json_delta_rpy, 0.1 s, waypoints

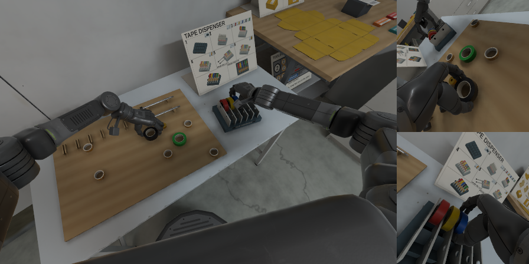R 582 -316 75, 26 3 -97, 96 12 26, 56, tips 15 10 124, 24 82 125, 6 82 125, -10 42 56, -22 42 51. L 515 91 38, 0 0 -100, 0 100 0, 56, tips 14 -10 124, 24 -81 125, 7 -82 125, -10 -40 58, -21 -40 52. Base. Head -13 56. Camera 66 -17 678, 53 -12 -84, -22 -97 0

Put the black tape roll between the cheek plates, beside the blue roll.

{"right": {"position": {"x": 0.1, "y": 0.8, "z": 0.1}, "rotation": {"roll": 0.5, "pitch": 0.3, "yaw": 0.5}, "grip": 0.69, "thumb": {"thumb_x": 0.0, "thumb_y": -5.9, "thumb_z": 0.0}, "index": {"index_x": 0.0, "index_y": 7.0, "index_z": 0.0}, "middle": {"middle_x": 0.0, "middle_y": 7.0, "middle_z": -0.1}, "ring": {"ring_x": -0.1, "ring_y": -0.2, "ring_z": 0.2}, "little": {"little_x": 0.6, "little_y": -0.8, "little_z": 0.4}}, "left": {"position": {"x": -20.1, "y": -62.8, "z": 61.0}, "rotation": {"roll": -13.1, "pitch": 0.9, "yaw": 4.3}, "grip": 0.44, "thumb": {"thumb_x": 1.8, "thumb_y": -16.7, "thumb_z": -1.8}, "index": {"index_x": -1.8, "index_y": 9.1, "index_z": -0.8}, "middle": {"middle_x": -0.2, "middle_y": 8.5, "middle_z": -2.1}, "ring": {"ring_x": -0.5, "ring_y": -1.4, "ring_z": -1.3}, "little": {"little_x": 0.5, "little_y": 0.2, "little_z": 0.2}}, "base": {"forward": -0.1, "left": 0.5, "turn_left": 0.0}, "head": {"pan": 0.7, "tilt": 0.1}}
